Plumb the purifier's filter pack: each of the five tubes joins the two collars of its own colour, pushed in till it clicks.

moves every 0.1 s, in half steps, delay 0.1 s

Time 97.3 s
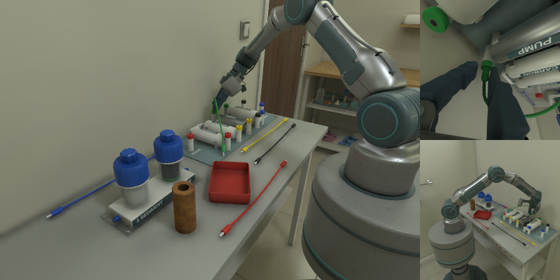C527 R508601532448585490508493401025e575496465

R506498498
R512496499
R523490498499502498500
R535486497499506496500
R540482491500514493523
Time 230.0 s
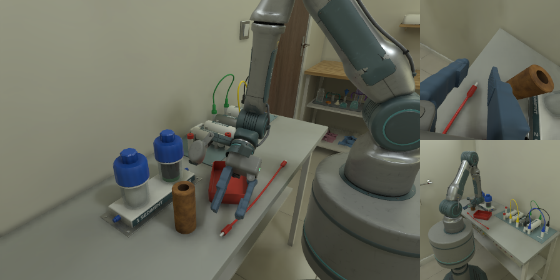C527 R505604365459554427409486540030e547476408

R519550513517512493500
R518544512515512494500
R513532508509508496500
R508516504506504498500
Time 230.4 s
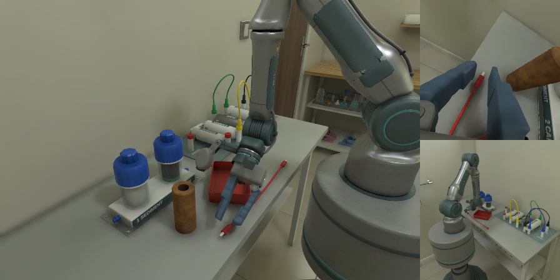C527 R508613368456562435412486546027e544479407

hold
hold
hold
hold
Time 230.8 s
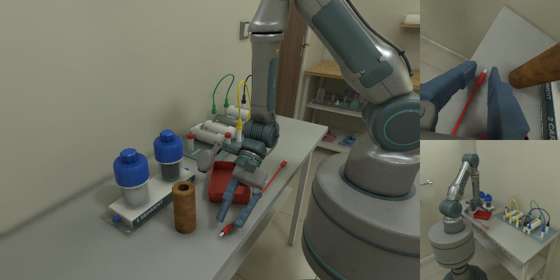C527 R508614368456563436412486546027e544479407

R501504502
R501514502
R501522502
R502524499502500499500
R503520498
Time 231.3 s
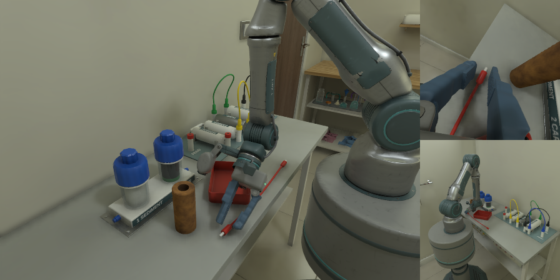C527 R508617368456563436412486546027e540483408

R503512498
R503506500
R503504500500502500473
hold
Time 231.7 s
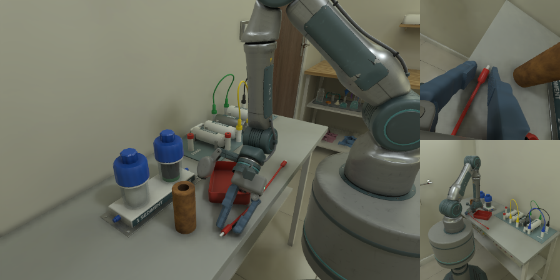C527 R508619368457564436412487546027e539484409

R503504500501500502500
hold
hold
hold
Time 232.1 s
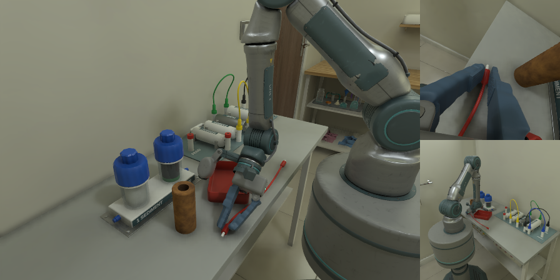C527 R509619368457563436412487546011e538484409

hold
hold
R500488500503500498500
R500470500508500494500
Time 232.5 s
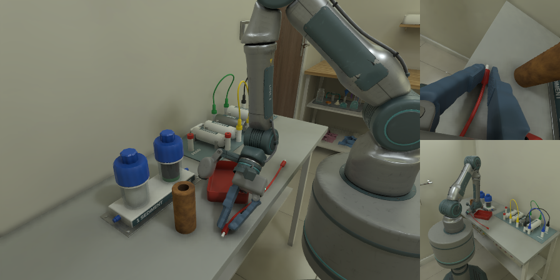C527 R509619368457563436412487546011e539483408

R503436498514498492500
R503412500519496489500
R500402507525496487500
R494404519531496485500
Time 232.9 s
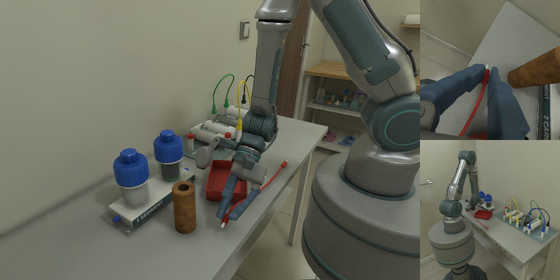C527 R509606368462572443411488544011e560466399

R489418533536498489500
R486432542539500489500
R487452554540500494500
R487466564541502495500
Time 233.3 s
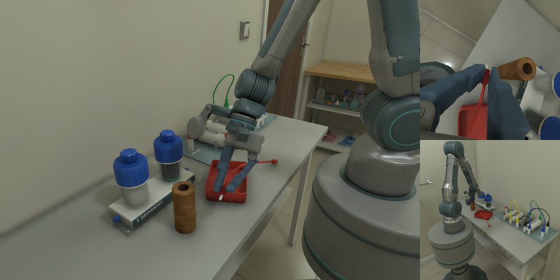C527 R506591375469587462409484539011e581456392

R487482571542502497500
R488492575542502497500
R489502581542502500500
R492504585542502500500
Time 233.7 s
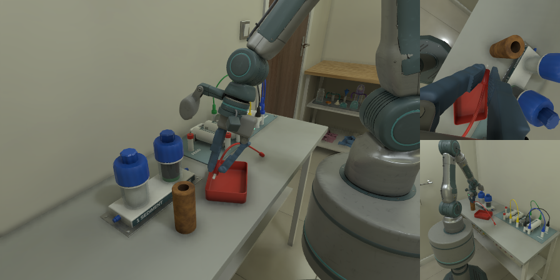C527 R503588390470595488409475534011e584455391

R492506585540502498500
R491506583540504498500
R490504586540504498500
R488496587542504497500
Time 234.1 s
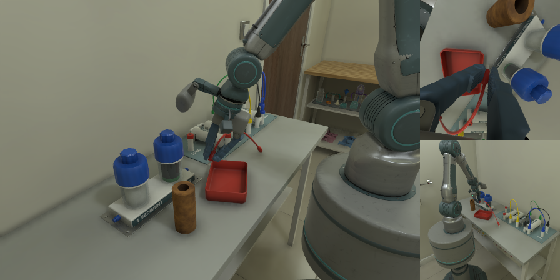C527 R500589406469594514410466528011e580456391

R488490590543504494500
R488488590543504494500
R488484593543504491500
R492482595542502490500
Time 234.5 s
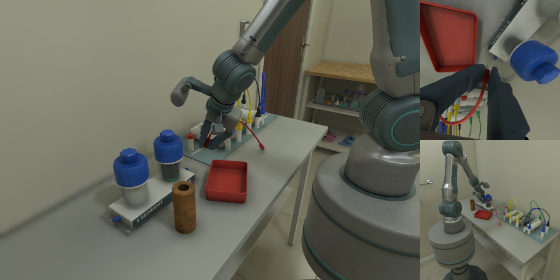C527 R496587424472587540410462520011e574458392

R498482600541502485500
R507484606539502482500
R513492611536502479500
R517498613534500478500
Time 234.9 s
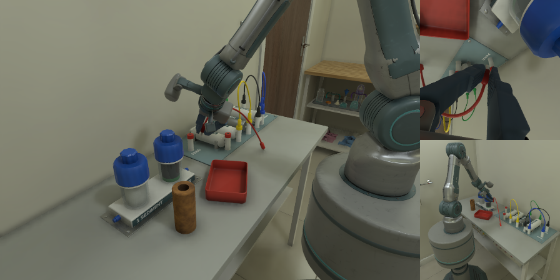C527 R494583444480576561406467511011e566462395

R512506607530498483500
R502510592526494489500
R493512566523492494500
R491508539516492498500
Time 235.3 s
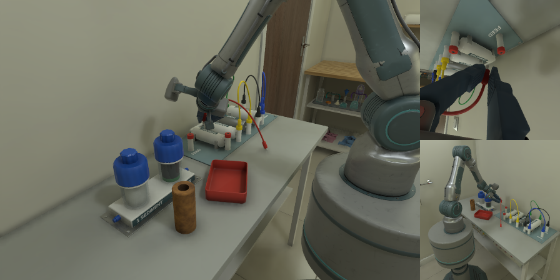C527 R494584463485565574403474502011e558467401

R496504518
hold
hold
R504498499502500499500
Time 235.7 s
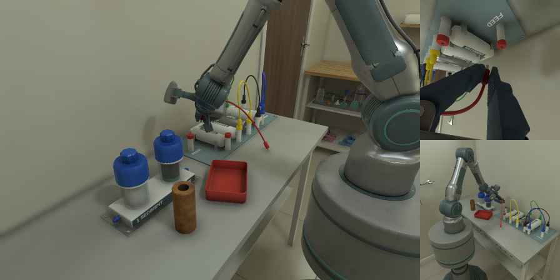C527 R493585467482561577403474499011e556468402

hold
hold
hold
hold
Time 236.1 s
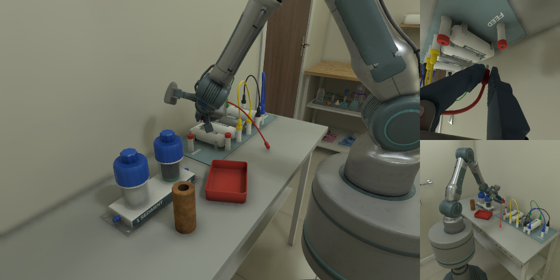C527 R493585467483561577403474498011e556468402

R503498500
hold
hold
hold
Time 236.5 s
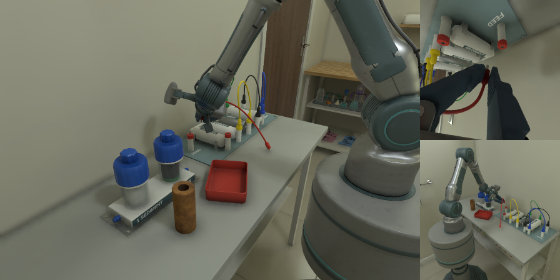C527 R493585467483561577403474498011e556469402

hold
hold
hold
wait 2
R496504501497500495500
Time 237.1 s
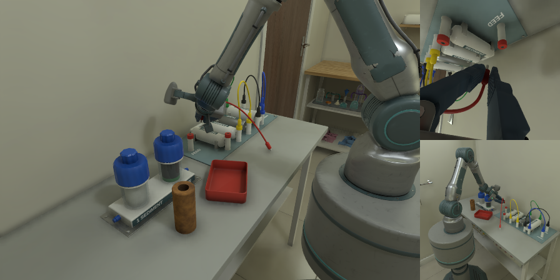C527 R493585467483561577403474498011e556469402

R487510502493502490500
R472520503487502482500
R462528502482500478500
R461534504481498477500
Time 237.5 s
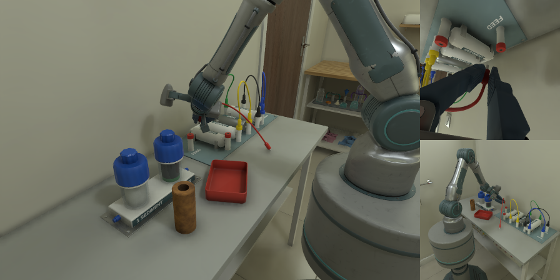C527 R489589468489567574401483501011e551472404

R465536503484498482500
R477530502492500489500
R487522502
hold
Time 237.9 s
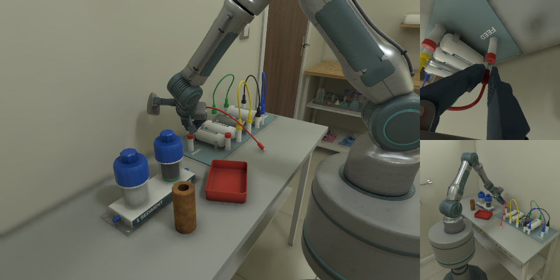C527 R482596468498574567400495502011e544478407

hold
hold
R502498499
hold
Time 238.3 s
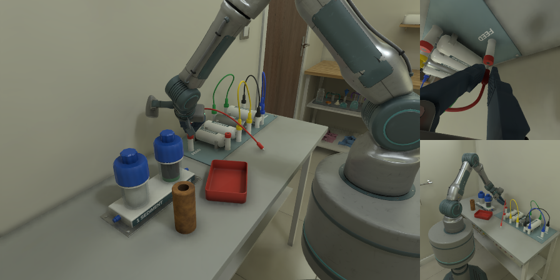C527 R481597468497574568400495501011e544479407

hold
R503500505498500501500
R503504510
R503506510
